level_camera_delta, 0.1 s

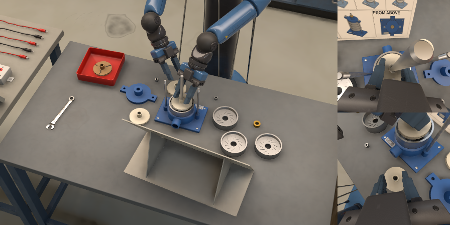R 4 1349 1231, 40 77 -50, -78 0 -62, 38. L 29 1319 1088, -40 77 -50, -78 0 63, 38. Base. Camera 1426, -1 79 61, 100 1 0

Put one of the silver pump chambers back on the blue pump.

R500500500 L504491506 B500500500
